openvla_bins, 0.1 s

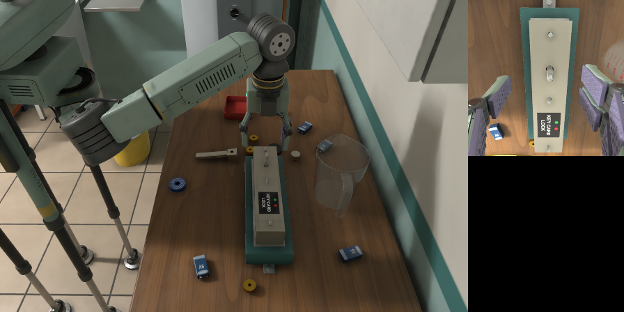R 70 -37 816, 2 73 68, 100 0 -2, 75. Base. Camera 702, -2 -73 -68

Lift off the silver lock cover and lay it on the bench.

130 144 123 128 128 128 160 128 128 128
